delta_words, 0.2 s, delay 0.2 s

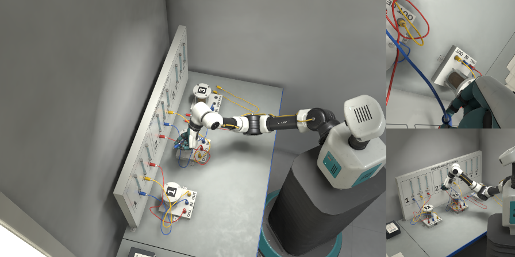R -90 1505 858, -83 55 -3, 46 66 -60, 1, tips 14 37 124, 17 60 125, 7 45 62, -10 43 56, -22 42 51. Base. Camera 1762, -1 85 53, 100 1 0

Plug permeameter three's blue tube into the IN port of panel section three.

R left 1 down 1 tipaway 0 close 1t502510497i501487496m500499500r500499500l500500500 B500500500
